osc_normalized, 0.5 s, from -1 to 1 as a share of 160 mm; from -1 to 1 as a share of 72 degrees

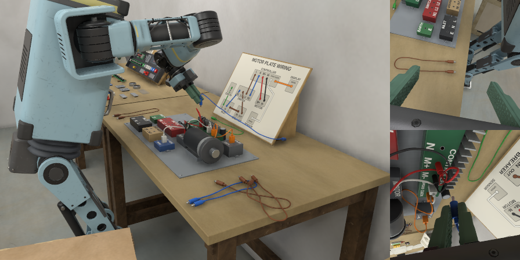R 441 -74 137, 42 -52 -74, 85 51 12, 11. L 212 380 251, 0 -70 -71, -100 -1 1, 99. Base. Camera -190 -1262 518, 43 83 -35, 89 -46 0

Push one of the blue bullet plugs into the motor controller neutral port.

[-0.050, 0.147, -0.331, -0.052, 0.066, -0.018, 1.00, 0.000, 0.000, 0.000, 0.000, 0.000, 0.000, -0.81, 0.000, 0.000, 0.000]
